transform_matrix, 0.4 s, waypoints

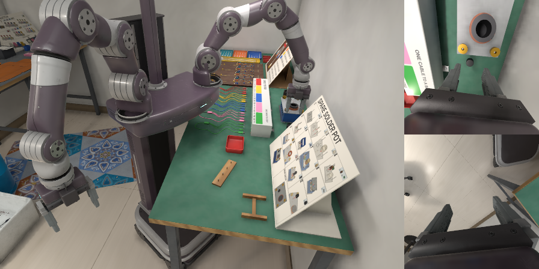R 239 -500 939, 0 0 -100, 0 100 0, 94. L 355 473 897, 0 1 -100, 87 49 1, 50. Base. Camera 756 -555 1482, -57 58 -58, 71 70 0
right matrix: -1.000 0.000 -0.002 0.239 0.000 1.000 0.001 -0.500 0.002 0.001 -1.000 0.939; gripper: 0.094
left matrix: -0.491 0.871 0.004 0.355 0.871 0.491 0.009 0.473 0.006 0.008 -1.000 0.897; gripper: 0.050
base: 0.000 0.000 0.000

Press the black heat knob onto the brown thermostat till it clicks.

right matrix: -1.000 0.000 -0.002 0.239 0.000 1.000 0.002 -0.499 0.002 0.002 -1.000 0.940
left matrix: -0.500 0.866 0.001 0.360 0.866 0.500 0.000 0.461 0.000 0.001 -1.000 0.850
